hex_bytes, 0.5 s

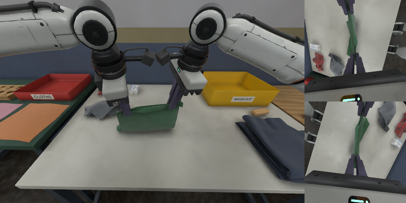R 72 254 339, -14 96 26, -22 -28 93, 8. L -88 254 303, 2 96 29, 22 28 -93, 7. Base. Head 0 36. Camera 449, 0 58 81, 100 0 0

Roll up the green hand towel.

8726F93875A076A90BF0085D8313CAA258A497DF66800800800800800
